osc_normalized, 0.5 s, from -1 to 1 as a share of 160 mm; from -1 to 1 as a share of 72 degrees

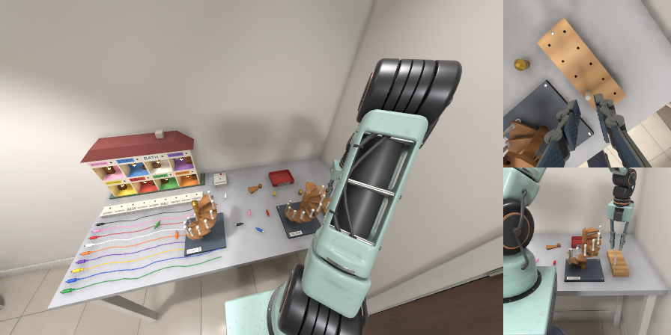R 398 -339 131, 4 -2 -100, -41 -91 0, 25. Base. Camera 2 118 730, 73 -15 -67, -21 -98 0

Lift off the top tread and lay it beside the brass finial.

[-0.015, 0.189, 0.657, 0.005, 0.010, 0.105, 0.47, 0.000, 0.000, 0.000]
